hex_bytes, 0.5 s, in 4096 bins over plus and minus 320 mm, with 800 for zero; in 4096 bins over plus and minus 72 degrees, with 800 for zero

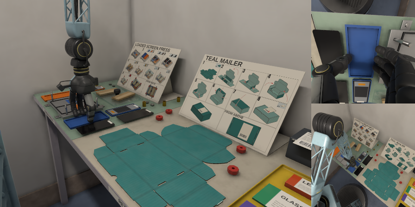R -294 405 901, 0 100 1, -61 -1 79, 60, tips 0 -43 176, 30 41 178, 0 41 178, -30 41 178. Base. Camera 435, 0 37 93, 100 -1 0

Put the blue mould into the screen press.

8038136C1800800800B44800800800800800800800800800800800800800800800
